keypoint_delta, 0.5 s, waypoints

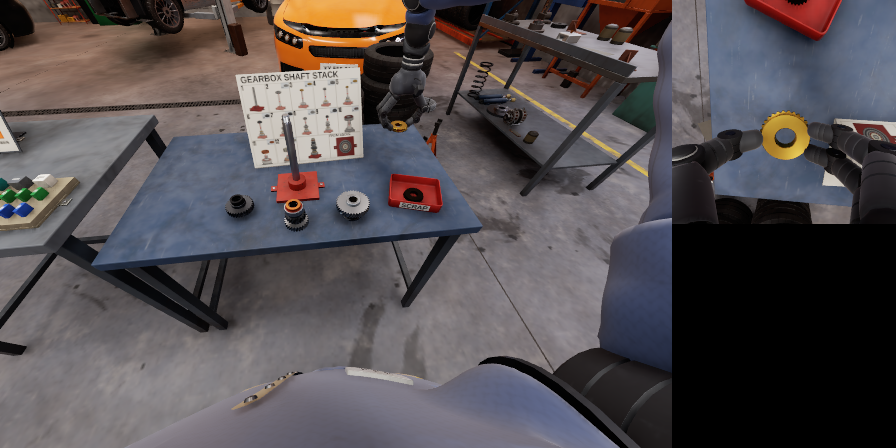R 224 398 783, 0 100 1, -99 0 -17, 50, tips 0 -37 163, 15 37 165, -15 36 165. Base. Camera 524, 0 77 63, 100 0 0

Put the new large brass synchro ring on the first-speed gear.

R403493326485501495513500500t500509497i500492497m500493497 B500500500
